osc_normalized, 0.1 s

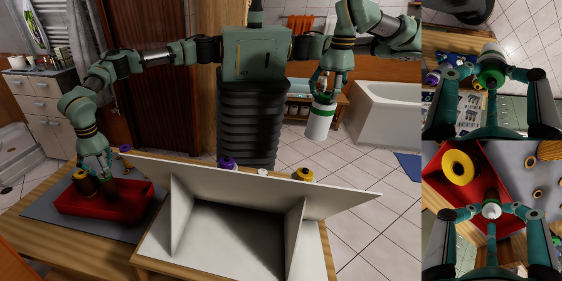R 480 -569 138, 0 0 -100, -26 96 0, 43, tips 0 -29 147, 26 15 146, -26 15 147. L 388 183 353, -1 0 -100, -38 93 0, 38, tips 0 25 144, 22 -13 145, -26 -14 145. Base. Camera 1042 -192 626, -83 0 -55, 1 100 -2

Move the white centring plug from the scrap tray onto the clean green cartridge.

[0.000, 0.000, 0.000, 0.000, 0.000, 0.000, 0.51, 0.000, 0.007, 0.000, 0.000, 0.000, 0.000, 0.000, 0.000, 0.000, 0.000, 0.000, 0.000, 0.000, 0.000, 0.000, 0.68, 0.000, 0.000, 0.000, 0.000, 0.000, 0.000, 0.000, 0.000, 0.000, 0.000, 0.000, 0.000]
